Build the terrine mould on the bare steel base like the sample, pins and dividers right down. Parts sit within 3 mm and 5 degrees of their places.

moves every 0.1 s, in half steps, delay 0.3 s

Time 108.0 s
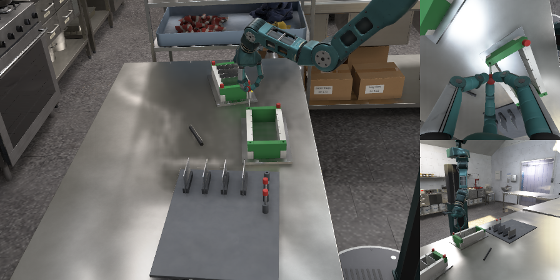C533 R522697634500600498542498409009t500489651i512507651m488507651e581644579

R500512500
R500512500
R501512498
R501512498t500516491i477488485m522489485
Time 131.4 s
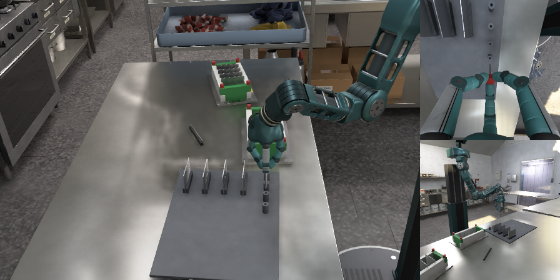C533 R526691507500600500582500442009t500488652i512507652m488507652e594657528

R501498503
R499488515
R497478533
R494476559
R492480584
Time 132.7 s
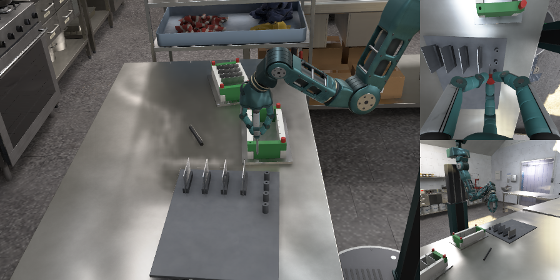C533 R523685544501600499582499442009t500488653i512507652m488507652e594659540

R490524594t500515492i481489488m518491489
R492528584m518491489
R494530559500500500500m518491489
R496526535t500516491i479487486m520490487
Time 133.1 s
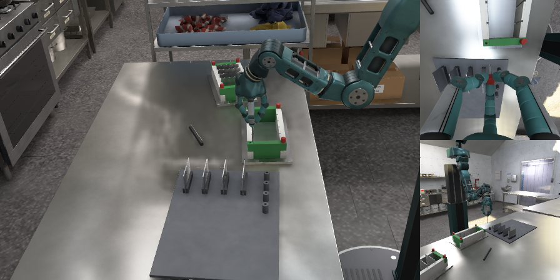C533 R520689565502600499582498442009t500488653i512507652m488507652e593659547

R497518514t500515492i481488488m518491489
R499512504t500514493i483489489m517492490
Ri483489489m517492490
Ri482489489m517492490
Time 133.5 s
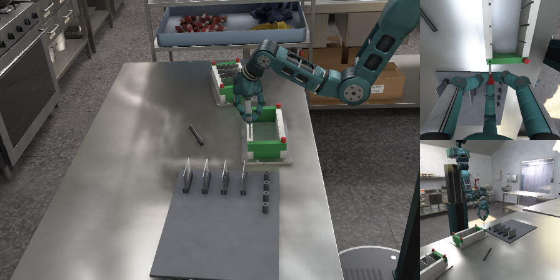C533 R519695577502600499582497442009t500489652i512507652m488507652e593658552

R500500500
hold
Ri483489489m517492490
Ri483489489m517492490
Ri483489489m517492490
R502504501i482489489m517492490
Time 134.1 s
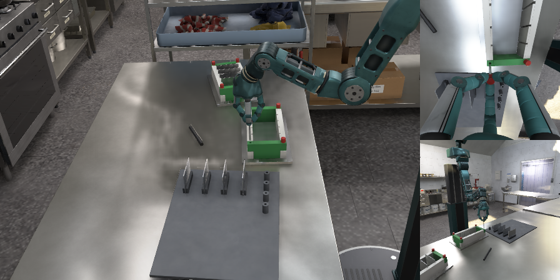C533 R519696577502600499582498442009t500488653i512507652m488507652e593658552

R502508501499498502500i483489489m517492490
R502512501i483489489m517492490
R500512500i483489489m517492490
R500512500i483489489m517492490
R500512500i483489489m517492490
R500512500i483489489m517492490
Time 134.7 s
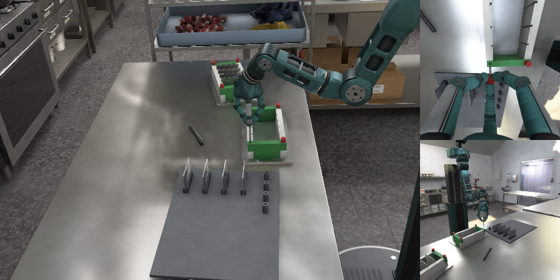C533 R520698577501600499582498443009t500488653i512507652m488507652e595659552

R500512500t501514493i483489489m517492490
R500512500t501514493i483489489m517492490
R502512501t501514493i483489489m517492490
R500512500t501514493i483489489m517492490
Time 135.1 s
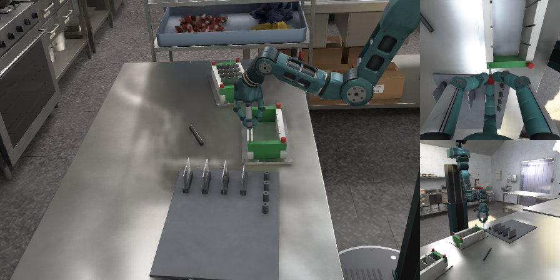C533 R519700577501600499582498443009t500488653i512507652m488507652e595659552

R500512500t501514493i483489489m517492490
R500512500t501514493i483489490m517492490
R500512500t501514493i483489490m517492490
R500510500t501514493i483489489m517492490
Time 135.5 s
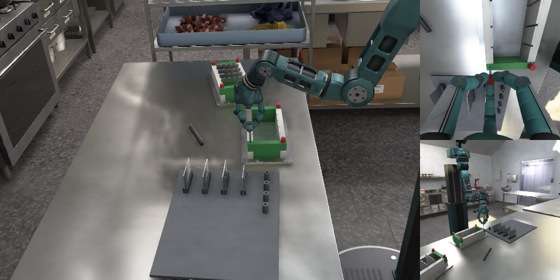C533 R520703577501600499582498443009t500488653i512507652m488507652e596659552

R500510500t501514493i482489489m517492490
R500512500t501514493i482489489m517492490
R500512500t501514493i482489489m517492490
R500512500t501514493i482489489m517492490
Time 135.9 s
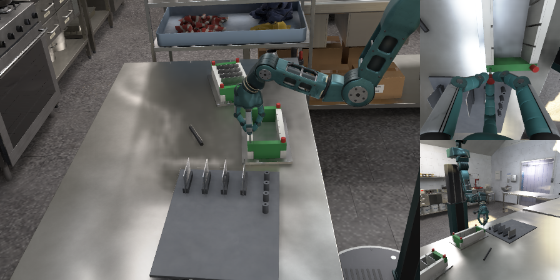C533 R519705577501600499582498443009t500488653i512507653m488507652e596659551

R500512500t501514493i482489489m517492490
R500512500t501514493i483489489m517492490
R500510500t501514493i483489489m517492490
R500510500t501514493i482489489m517492490
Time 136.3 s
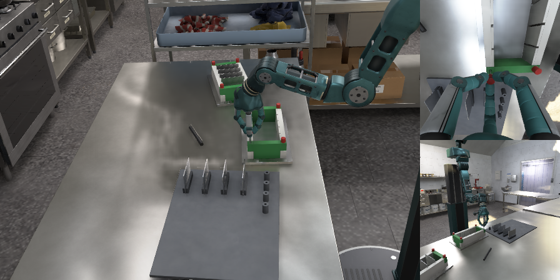C533 R519708577501600499582498443009t500488653i512507653m488507652e597659551

R500512500t501514493i483489489m517493490
R500512500t501514493i483489489m517493490
R500512500t501514493i483489489m518493490
R500512500t501514493i483489489m518493490
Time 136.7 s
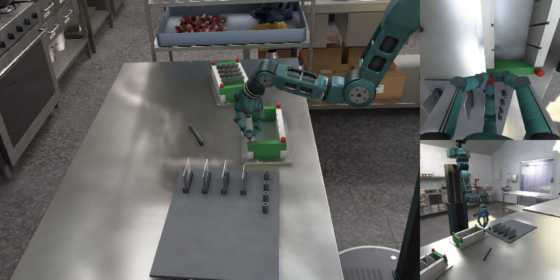C533 R519710577501600499582498443009t500488653i512507653m488507652e597660551

R500512500t501514493i483489489m518493490
R500510500t501514493i483489489m518493490
R500510500t501514493i483489489m518493490
R501508498t501514493i483488489m518493490
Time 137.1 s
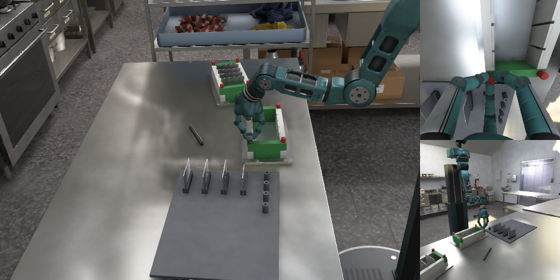C533 R519713577501600499582498443009t500488653i512507652m488507652e597660551

Rt501514493i483488489m518493490
Rt501514493i483488489m518493490
R500502500t501514493i483488489m518493490
Rt501512494i485490491m515494492
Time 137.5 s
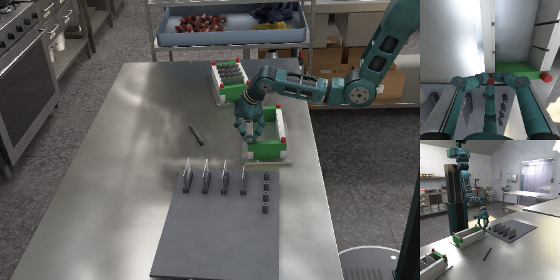C533 R519715577501600499582498443009t500489653i512507652m488507652e597660551

Rt500505498i494496497m507497497
Rt500499500i501500500m499500500
Rt500499500
Rt500498500i501501500m499501500
Rt500498500i502501500m498501500
Rt500495500i504502500m496502500
Rt500494500i505503500m495503500
Ri505503500m497502500
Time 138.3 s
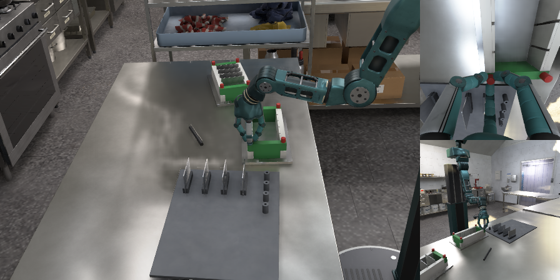C533 R519715577501600499582498443014t500486653i514508653m486508653e597660551

Rt500498499i504502500m499500500
hold
Ri499500500
hold
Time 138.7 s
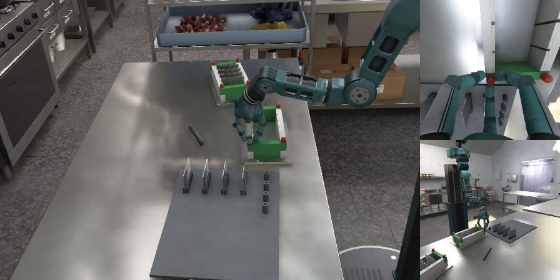C533 R519715577501600499582498443025t500480653i518511652m482510653e597660551

hold
R500480500t500497500i502501500m497502500
R499460496i502501500
R496446475502492501500
R492444451502482501500
R490456426501472503500
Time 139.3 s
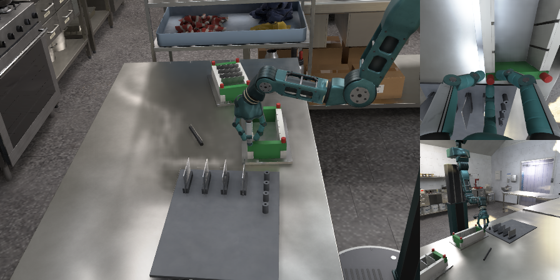C533 R519714577501600499582498443025t500479652i519511652m482510652e597660551

R487476411501468504500
R485496404502466505500
R485506404502464505500
R485518410501466504500
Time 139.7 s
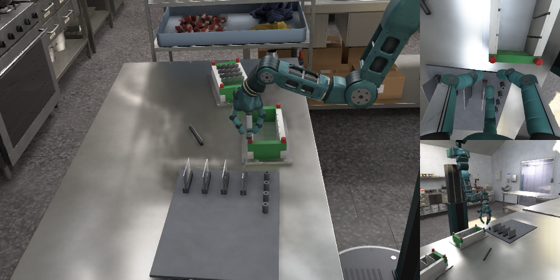C533 R518703568500600500588500453030t500477652i520512652m480512652e597660549

R486526419499470504500
R491528442499478502500
R495526465499488502500
R496520486499496502500
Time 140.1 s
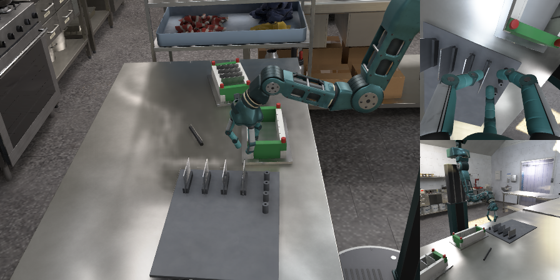C533 R515704548496600501597504476030t500477652i520512652m480512652e598660544

R499512496
R500504500
R502502501
R501502503
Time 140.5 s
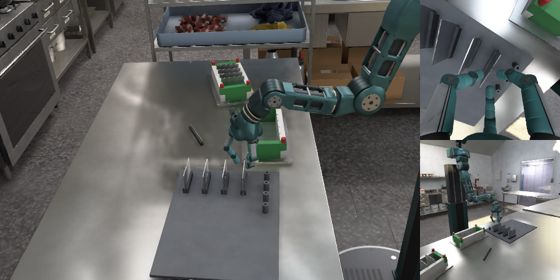C533 R513709539495600501599505487030t500477652i520512652m480512652e599660542

hold
hold
R500500500
R500502500
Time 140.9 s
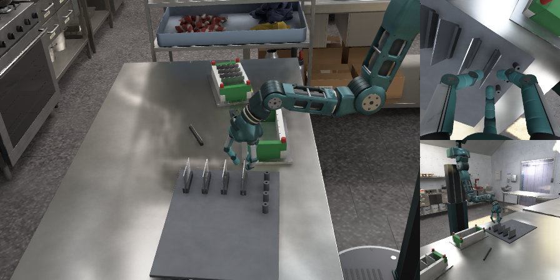C533 R513710539495600501599505487030t500477652i520512652m480512652e599661542

R501518498
R499532496500498500500
R499536497
R500528500
R500516500
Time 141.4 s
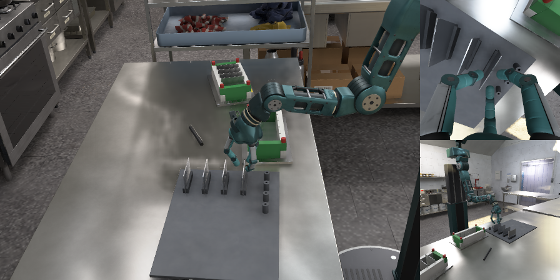C533 R513713539495600501599505487030t500477652i520512652m480512652e599661542

hold
R500500500
Rt500502500i498499500m502499500
Rt500504500i496498500m504497500
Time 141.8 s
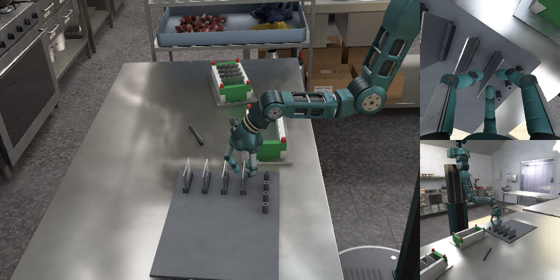C533 R513718538495600501599505488030t500477652i520512652m480512652e599661542

Rt500504500i496498500
Rt500504500i496497500m504497500
Rt500504500i496497500m505497500
Rt500504500i496497500
Rt500504500i495497500m505497500
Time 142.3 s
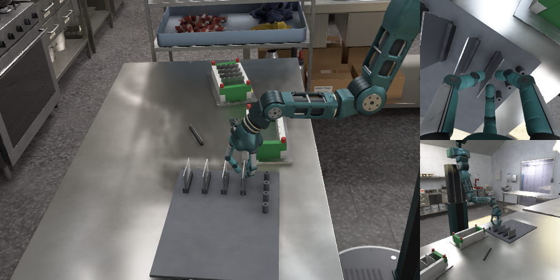C533 R513718538495600501599505488022t500481652i517510652m483510653e599661542

Rt500504500i495497500m505497500
Rt500504500i495497500m505497500
Rt500504501i495497500m505497500
Rt500504500i495497499m505497499
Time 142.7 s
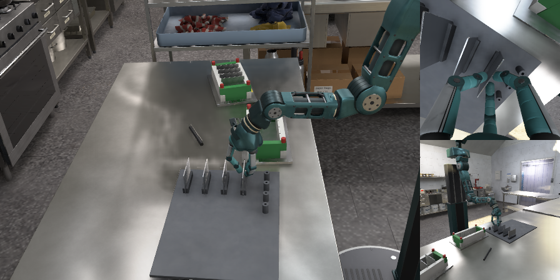C533 R513718538495600501599505488011t500486652i512507653m488507653e599661542

Rt500501499i498499499m502499499
Rt500506496i493496495m507496495
Rt500511494i488493492m513493492
Rt500514492i485491489m516491489
Rt500513493
R500496500i485491490
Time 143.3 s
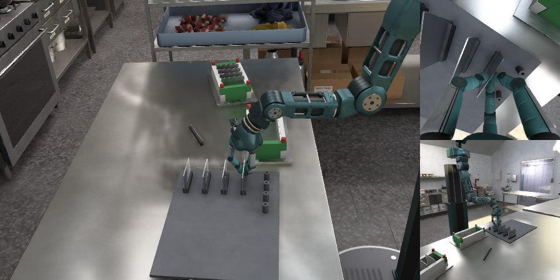C533 R513718538495600501599505488001t500489652i507504652m493504652e599661542

R500484500
R500470500
R500452500
R500438500
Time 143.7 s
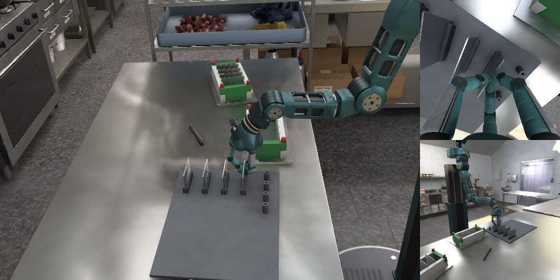C533 R513718538495600501599505488000t500490652i506503651m494503652e599661542

R500430500
R500432500
R498444499
R498462499
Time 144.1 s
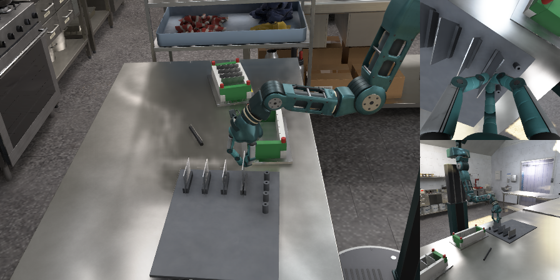C533 R513708538494600501599506488000t500490652i506503651m494503652e599661542

R500480500
hold
hold
hold
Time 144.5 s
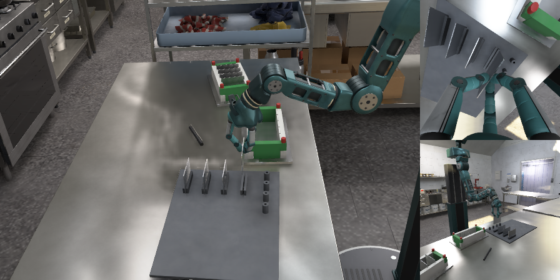C533 R513697538494600501599506488000t500490652i506503651m494503652e596660542

R504488514500508500500
R509478529500516500500
R513474547500526500500
R518478564501532498500
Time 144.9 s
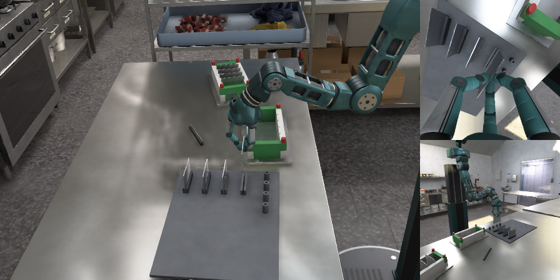C533 R513696539495600501599505487000t500490652i506503651m494503652e596660542

R519482572503536499500
R520486575503538499500
R521490573502540501500
R519492572502540501500
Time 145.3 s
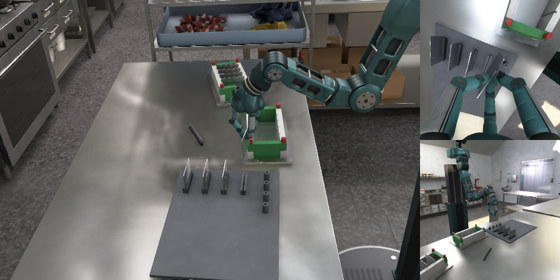C533 R516691550495600502595505468000t500490652i506503651m494503652e596660544

R519494572501538498500
R519494574501538498500
R520496575503538499500
R519496572503538499500
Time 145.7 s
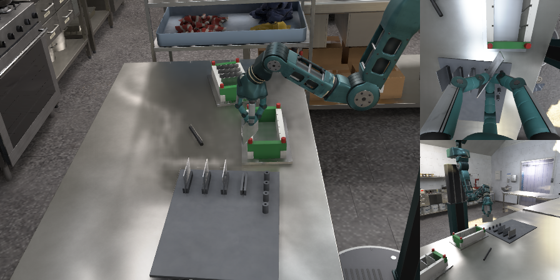C533 R520689565496600504582505442000t500490652i506503651m494503652e597660547

R519498572503538499500
R519500572503540499500
R521502573501540498500
R519504572501538498500
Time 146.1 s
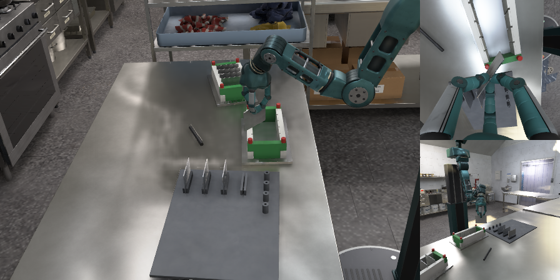C533 R525688581498600505562505422000t500490652i506503651m494503652e596659550

R519506574501538498500
R519508572503538499500
R519508572503538499500
R519512572501538498500
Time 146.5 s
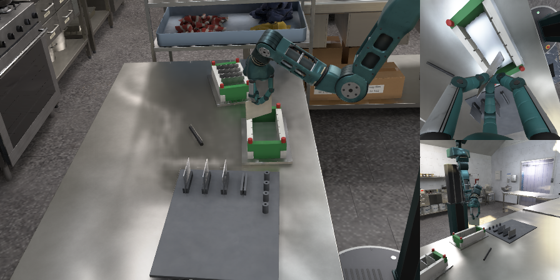C533 R529689597501600505538505407000t500490652i506503651m494503652e593658555

R519518572501538498500
R517526565503534499500
R511534540502520501500
R505538515500508500500
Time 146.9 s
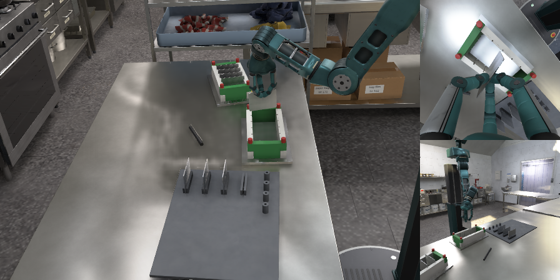C533 R533692612504600505510504401000t500490652i506503651m494503652e589655562

R502530501
R501514498
R499504497
hold
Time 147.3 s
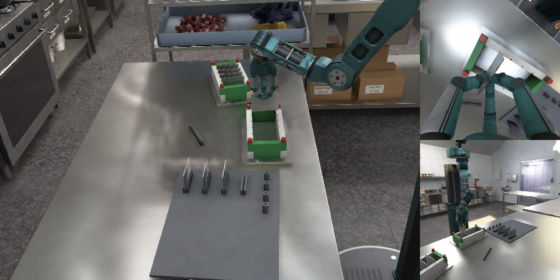C533 R536699620505600504497504400000t500490652i506503651m494503652e588653566

R500500500
hold
hold
hold
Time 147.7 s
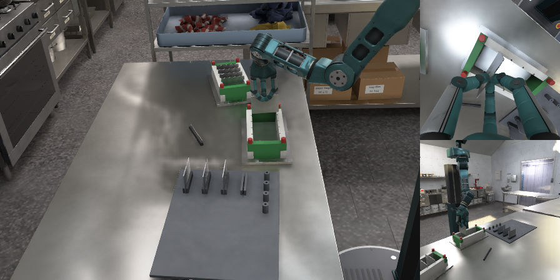C533 R535700619505600505497505400000t500490652i506503651m494503652e588654566

R500504500501502504500
R498508499500502506500
hold
hold
hold
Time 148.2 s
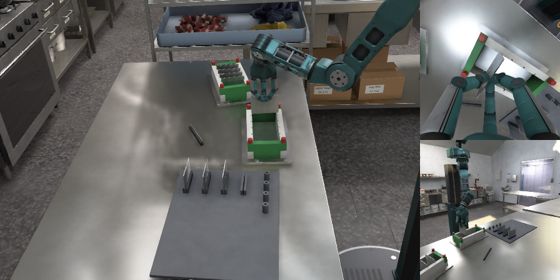C533 R535701619503600505496505400000t500490652i506503651m494503652e589654566

R500500500
hold
R500502500
R500504500
hold
R501502498
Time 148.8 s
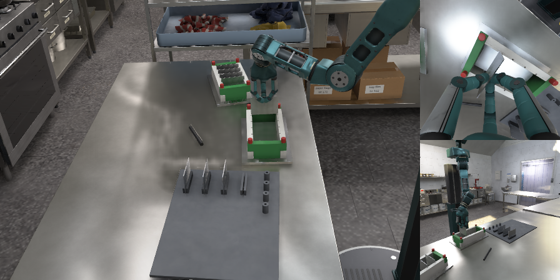C533 R535701619502600505496505400000t500490652i506503651m494503652e589654565

hold
R501500503
R501502504
R500504500
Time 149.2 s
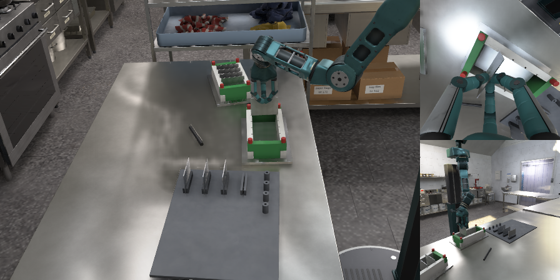C533 R535702619502600505496505400000t500490652i506503651m494503652e589654565

R501504498
R501506498
R501506498
hold
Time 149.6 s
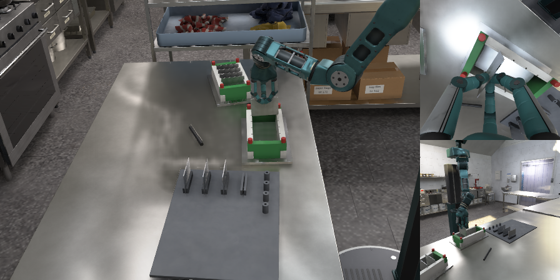C533 R535703620502600505496505400000t500490652i506503651m494503652e589654565

hold
R502502501
hold
hold
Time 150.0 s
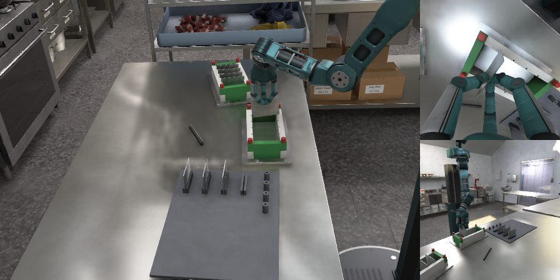C533 R535704619502600505496505400000t500490652i506503651m494503652e590654565

hold
R500494500
R500486500
R500480500
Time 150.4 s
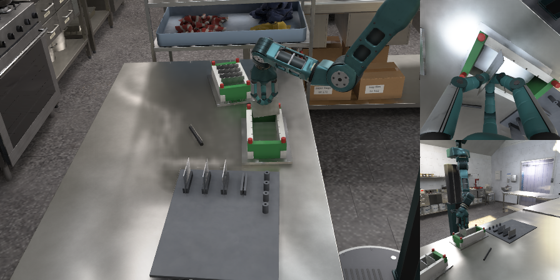C533 R535704620502600505496505400000t500490652i506503651m494503652e590654565

R500480500
hold
R497494501
hold
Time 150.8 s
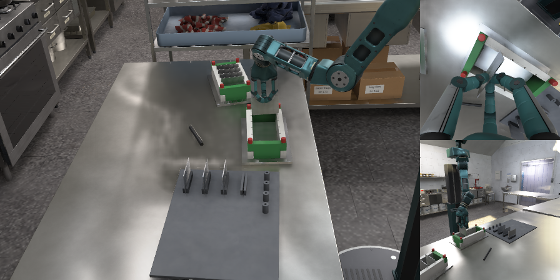C533 R535701619502600505496505400000t500490652i506503651m494503652e590654565

hold
hold
R500504500501500504500
R500506500499500508500
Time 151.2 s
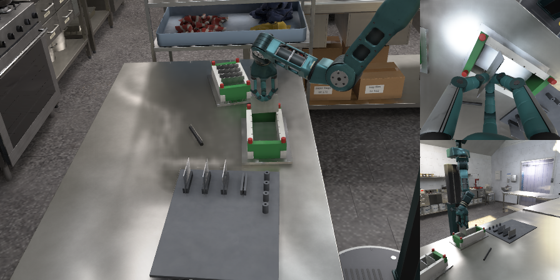C533 R535700620502600505496505400000t500490652i506503651m494503652e589654566

R501504498
R501502498
hold
hold
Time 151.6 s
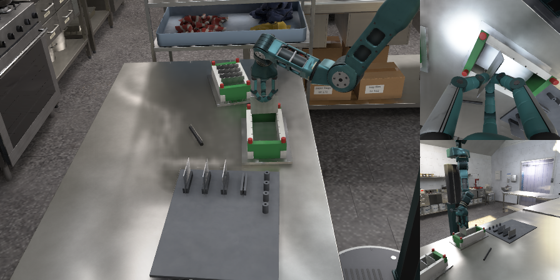C533 R535701620498600504496504400000t500490652i506503651m494503652e590655565

hold
hold
R500502500
R500506500
R500506500
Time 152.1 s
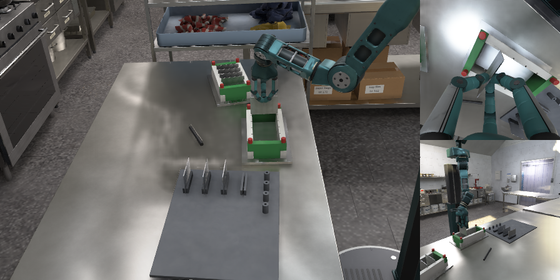C533 R535701619498600504496504400000t500490652i506503651m494503652e591655565

hold
R501500498
R501500498
R501502503
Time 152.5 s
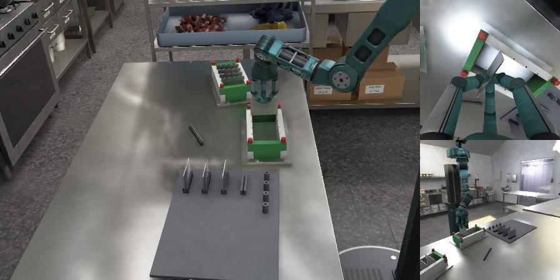C533 R535702619498600504496504400000t500490652i506503651m494503652e591655565

hold
R500502500
R499506497
R501508498
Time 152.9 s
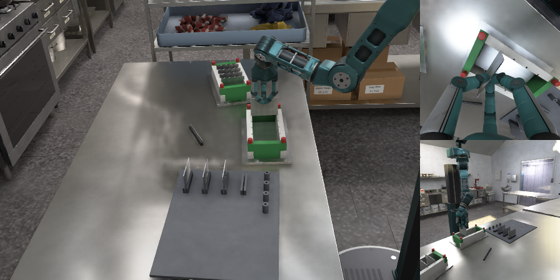C533 R535703620498600504496504400000t500490652i506503651m494503652e591655565

R501506498
R500502500
hold
hold
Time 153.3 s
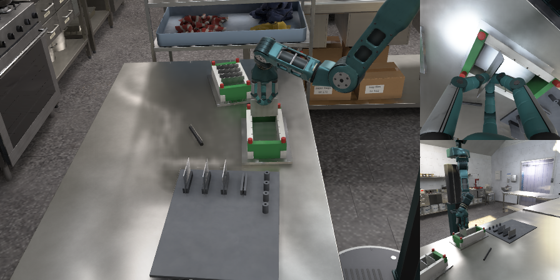C533 R535704619498600504496504400000t500490652i506503651m494503652e591655565

hold
R500502500
R500506500
R500510500
R500510500
R501510498
